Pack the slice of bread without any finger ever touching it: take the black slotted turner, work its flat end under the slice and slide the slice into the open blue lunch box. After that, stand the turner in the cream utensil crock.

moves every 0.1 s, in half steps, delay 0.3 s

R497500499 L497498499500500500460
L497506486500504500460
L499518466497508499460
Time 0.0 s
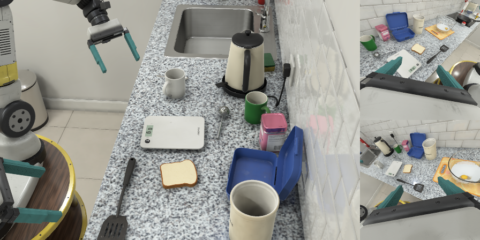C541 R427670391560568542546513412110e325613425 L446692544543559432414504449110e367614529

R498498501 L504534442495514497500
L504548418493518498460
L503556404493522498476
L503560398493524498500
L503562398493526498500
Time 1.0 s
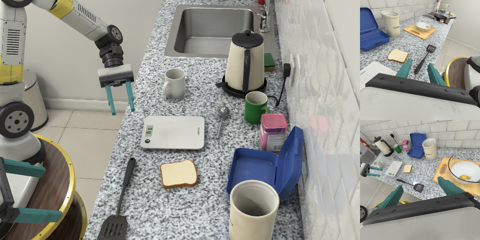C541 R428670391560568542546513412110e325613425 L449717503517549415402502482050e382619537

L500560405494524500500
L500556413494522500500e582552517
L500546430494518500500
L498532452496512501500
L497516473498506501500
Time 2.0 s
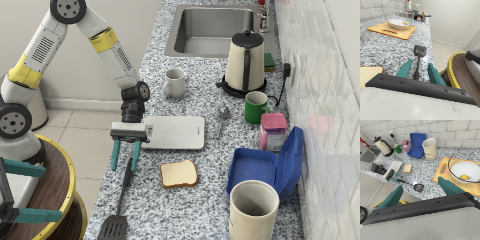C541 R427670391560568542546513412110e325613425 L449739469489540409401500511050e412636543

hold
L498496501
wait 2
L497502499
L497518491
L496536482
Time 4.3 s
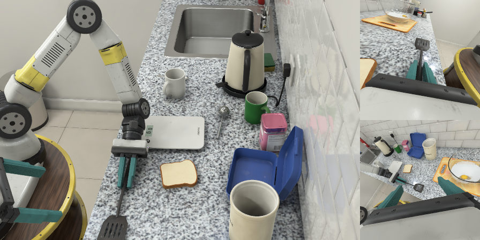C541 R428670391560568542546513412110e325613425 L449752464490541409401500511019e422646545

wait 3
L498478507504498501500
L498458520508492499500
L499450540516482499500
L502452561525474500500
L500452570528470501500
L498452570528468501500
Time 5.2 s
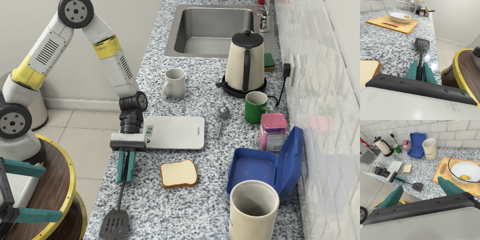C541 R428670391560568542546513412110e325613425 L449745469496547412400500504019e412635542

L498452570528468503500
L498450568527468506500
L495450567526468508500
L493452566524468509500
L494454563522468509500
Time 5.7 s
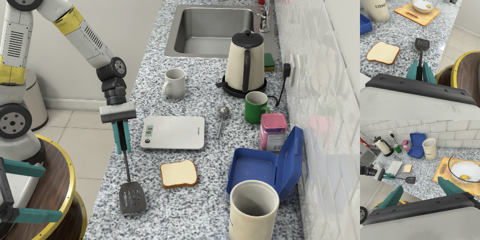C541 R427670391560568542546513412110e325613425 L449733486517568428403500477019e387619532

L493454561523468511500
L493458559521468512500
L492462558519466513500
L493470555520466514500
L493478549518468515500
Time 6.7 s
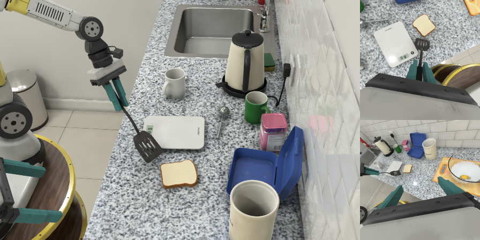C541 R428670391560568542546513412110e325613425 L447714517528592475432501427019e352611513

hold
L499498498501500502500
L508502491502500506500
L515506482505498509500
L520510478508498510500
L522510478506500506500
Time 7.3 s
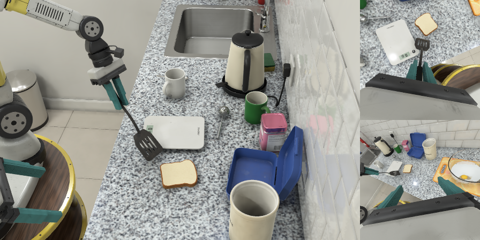C541 R427670391560568542546513412110e325613425 L447714517528593476434501425019e352611513

L515518482497500497500
L509528489487500486500
L508534491480500479500
L509538490480500477500
L513540487480500477500
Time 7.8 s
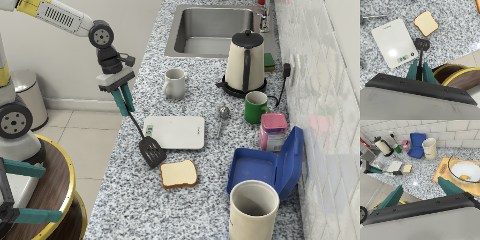C541 R428670391560568542546513412110e325613425 L452719512524595478434499425019e360611517

L514540487480500477500
L514540487482500477500
L516542484482500479500
L519540481483500480500
L521538482485500480500
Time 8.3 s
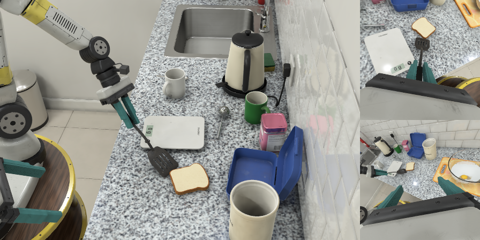C541 R427670391560568542546513412110e325613425 L456729509541583462434499425019e365612521

L520530483488498483500
L518522483489498487500
L511510490
hold
L498498501499500498500
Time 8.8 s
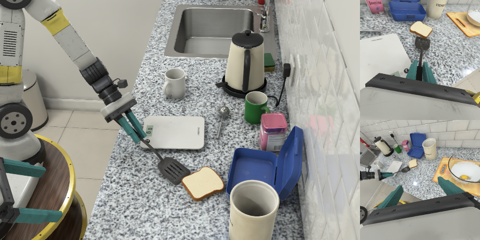C541 R428670391560568542546513412110e325613425 L461740504555568451434499425019e381617532

hold
hold
L510510492496500495500e525516523
L524522483490500489500
L532524483490500489500
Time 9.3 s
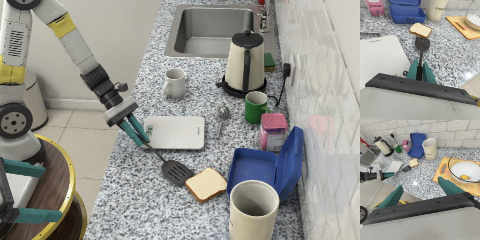C541 R427670391560568542546513412110e325613425 L463742503557565450435499424019e385619534

L535518480493500492500
L536508475496500495500
L538500475
L540496474
L540498474
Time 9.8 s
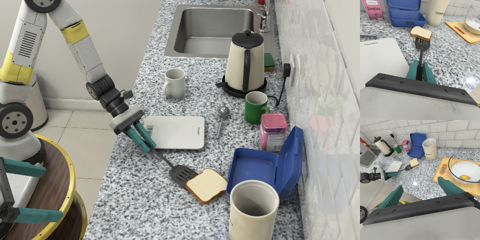C541 R428670391560568542546513412110e325613425 L470747499561557446434499425019e397626541

L535498478
L528498482
L514498491
hold
hold
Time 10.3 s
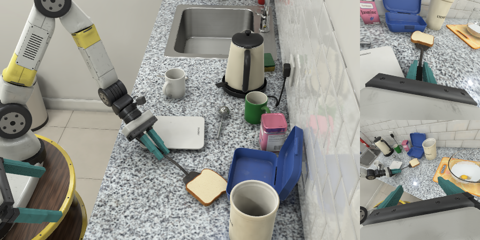C541 R428670391560568542546513412110e325613425 L481747492562557445434499425019e404629539

L491496505496500493500
L483490512490500489500
L477482518486500484500
L470472518485500482500
L478448510489494487500
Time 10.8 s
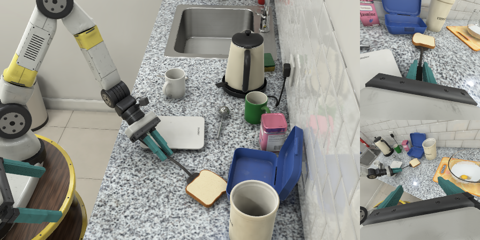C541 R427670391560568542546513412110e325613425 L482747491563555445434500425019e405629540

L494432500496490495500
L523440486499484498500
L552458480500478500500
L568472475501476502500
L569478474501474504500
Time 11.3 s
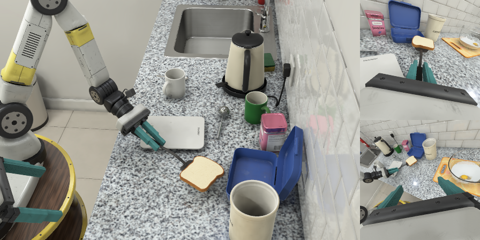C541 R427670391560568542546513412110e325613425 L478736494571542443437500422018e398626540

L568476475505472509500
L562472477507472515500
L542478481506478513500
L525486487504486507500e501490453
L518490492502490506500e502490442
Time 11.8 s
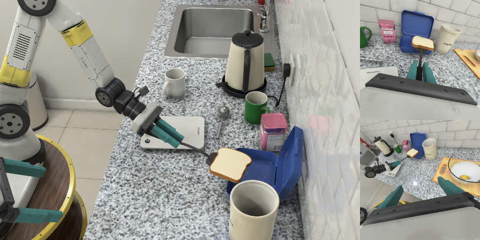C541 R428670391560568542546513412110e325613425 L496728488580547462457499410018e397622529

L518488492502490506500e499490435
L521486493502490506500e499494435
L520488491502490506500e501496441
L515490493e501500460
Le502500482
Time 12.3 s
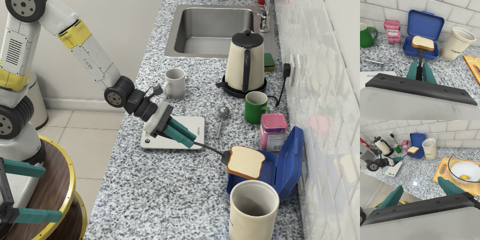C541 R427670391560568542546513412110e325613425 L504724484579556476471499404018e396618514

hold
hold
hold
L508498497503498509500
L520498495505498521500
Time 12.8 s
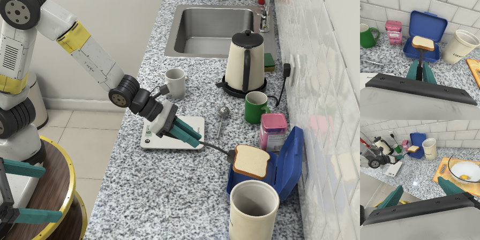C541 R427670391560568542546513412110e325613425 L508723483579558480475499403018e396618506

L526498495507500527500
L529498499507500527500e536518543
L529490499508500525500e543524551
L527484497508500525500e545528546
L518474496506500525500e541528535
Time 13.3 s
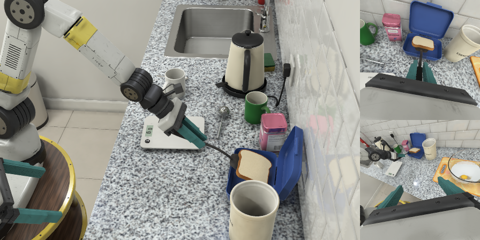C541 R428670391560568542546513412110e325613425 L513723482565574484476500403018e400620511

L511466494505500526500e539526523
L509462495505500526500e542528513
L511464494506500525500e551536506
L511468494506500525500e558542502
L508470497506500525500e561546494
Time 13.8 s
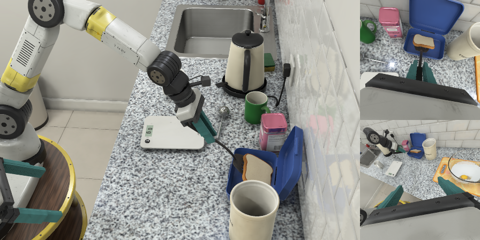C541 R427670391560568542546513412110e325613425 L519716481544589490476500403018e411627519

L497474499506500523500e552542493
L485480501505500521500e542536494
L480480505505500520500
L479474505504500518500
L474458505
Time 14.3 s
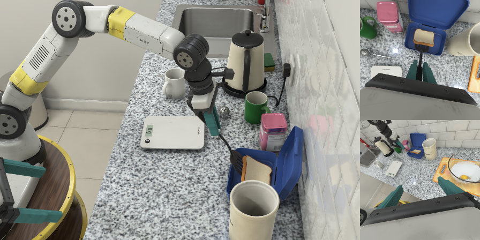C541 R428670391560568542546513412110e325613425 L520709480523597495476500403018e423636519

L470440506501500504500
L469436508
L473444507
L483464506
L492488503
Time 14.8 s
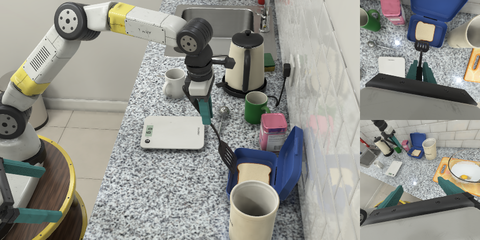C541 R427670391560568542546513412110e325613425 L514698481513599497476500403018e424637518

hold
hold
L497494497506510498500
L497488491514520497500
L499484484520530497500
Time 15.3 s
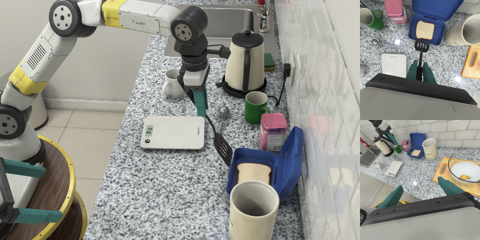C541 R428670391560568542546513412110e325613425 L511692482512599497476500403018e422635518

L499484479525538498500
L500482475528544497500
L501480472530548496500
L500478470530550496500
L504478469530550496500
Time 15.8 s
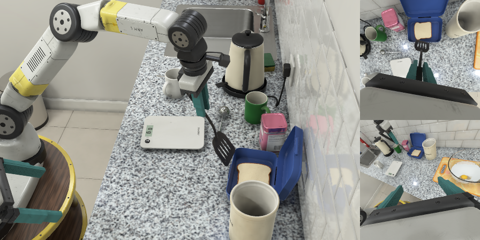C541 R428670391560568542546513412110e325613425 L511689478515598510452516414018e423635512

L504478467530550496500
L506476466530550496500
L505474465531550498500
L506476462531548498500
L507474459529548499500
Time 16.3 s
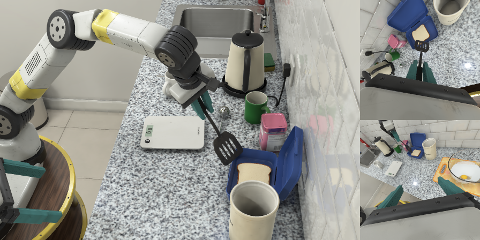C541 R428670391560568542546513412110e325613425 L513684469528592529420539454018e423635502

L507470458529550499500
L506470456529550499500
L505470454529550499500
L505468452530550500500
L506468449530550500500
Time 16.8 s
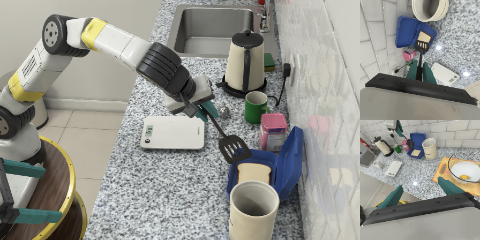C541 R428670391560568542546513412110e325613425 L515676458545581537411545508018e422635494

L505470447528550501500
L505472446528550503500
L504474442528550503500
L503478440528552503500
L501484441527552504500
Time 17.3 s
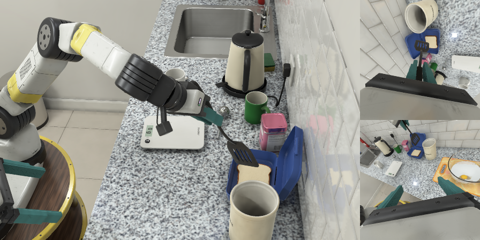C541 R427670391560568542546513412110e325613425 L518668441562571532430532564018e420634487

L498490439527550506500
L497496442525546504500
L498500450520542504500
L496504463514532504500
L496504476510520503500
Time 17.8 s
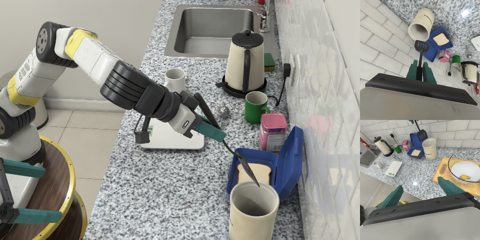C541 R427670391560568542546513412110e325613425 L518664425571568519465510593018e420635483

L497502491
L497498499500502500500
hold
hold
L499498503500500500500
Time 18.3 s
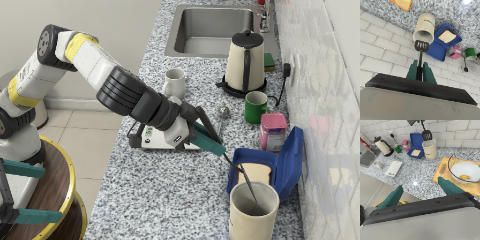C541 R427670391560568542546513412110e325613425 L518665417572569511485500599018e421637482

L499502503
L499518504
L502536506500500500500
L504548505
L506554504499500503500
L506558504
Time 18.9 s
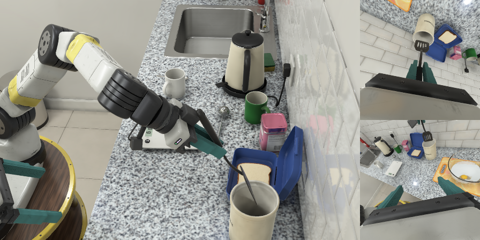C541 R427670391560568542546513412110e325613425 L519669418572569511485500599018e421637482

L508562506499500503500
L508562506
L508560504501502502500
L508550504
L508542504500500500500
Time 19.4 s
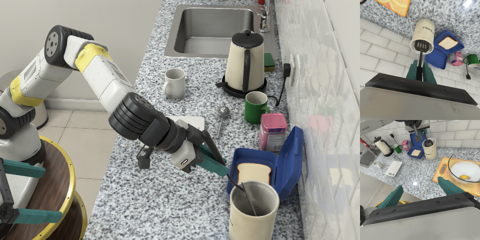C541 R427670391560568542546513412110e325613425 L521685418571570511485500599018e425639485

L506538504499500498500
L508536504499500496500
L508536504501500496500
L508536504
L505534503499500498500
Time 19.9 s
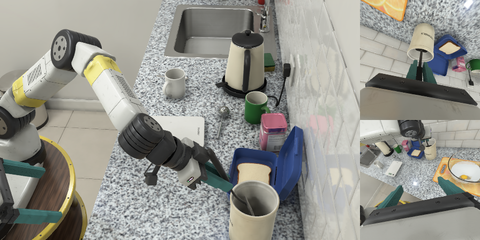C541 R427670391560568542546513412110e325613425 L524699419571570511486500599018e428642485

L506528504499500496500
L501514504
L499502503
hold
hold
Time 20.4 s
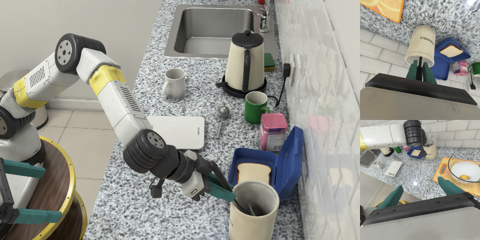C541 R428670391560568542546513412110e325613425 L526708419573568511486500599018e430645485

hold
L498498501500500500540
L498498501500500500540
L497498503500500500540
L497496503500500500540
L499498503500500500525
hold
L494496502
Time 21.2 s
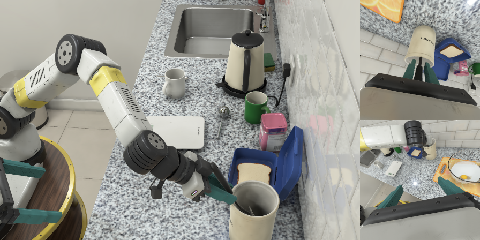C541 R427670391560568542546513412110e325613425 L526708419573568511486500599039e430645485

L478486499
L461476496
L439464493
L423456492
L415450491
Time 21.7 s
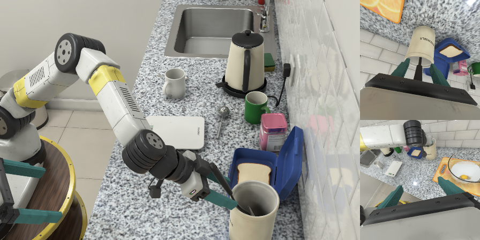C541 R428670391560568542546513412110e325613425 L524706419573568511486500599064e428642486

L412448490
L412450490
L415452491
L428458493
L446468495
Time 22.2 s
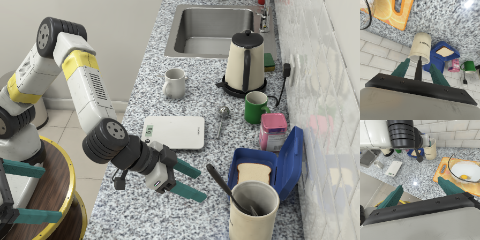C541 R427670391560568542546513412110e325613425 L504695416573568510486500599064e419633487

L470484500
L490494501
hold
hold
hold
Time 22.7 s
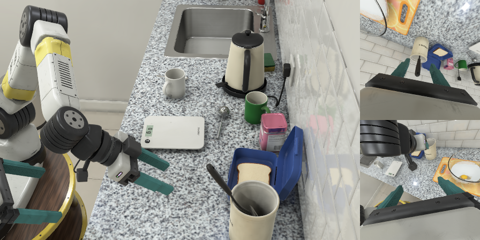C541 R427670391560568542546513412110e325613425 L488686413573568511486500599064e410626489

hold
hold
hold
hold
hold
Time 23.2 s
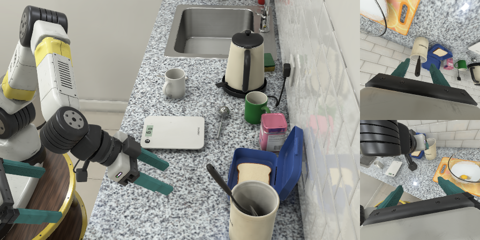C541 R427670391560568542546513412110e325613425 L488686413573568511486500599064e410627488

hold
hold
hold
hold
hold
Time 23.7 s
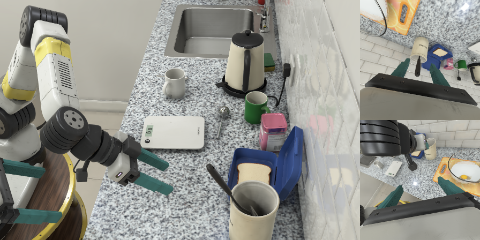C541 R427670391560568542546513412110e325613425 L488686413573568511486500599064e410627488

done
